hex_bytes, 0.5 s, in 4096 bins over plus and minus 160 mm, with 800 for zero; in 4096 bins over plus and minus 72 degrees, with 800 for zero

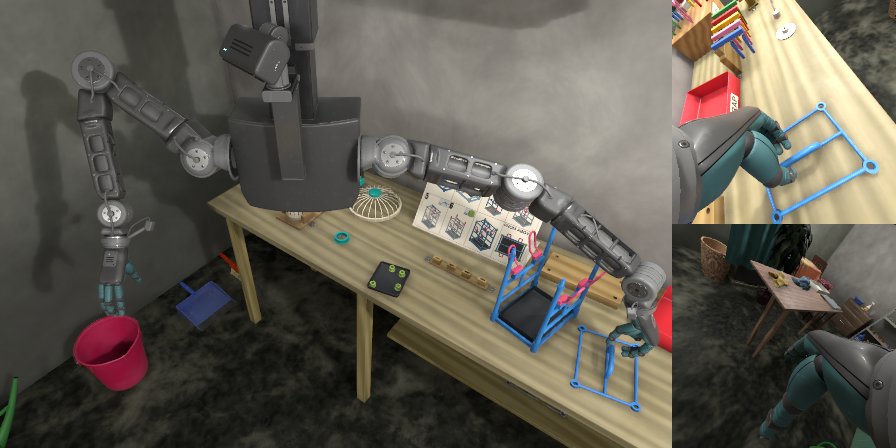R -583 870 791, 0 100 0, -7 0 -100, 96, tips 15 -12 123, 21 106 124, 4 106 125, -13 107 122. L 709 990 687, -33 93 18, -82 -38 43, 28, tips 15 -25 125, 24 -69 125, 6 -68 125, -10 -40 66. Base. Camera 1078, -2 63 78, 100 3 0

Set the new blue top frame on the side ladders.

80080080080080080000080080080080080080080080080080080080081B7B98B880880B804CAC7FF7C17F380081A7FF7FF80F7FF7F37FD7FE800800800
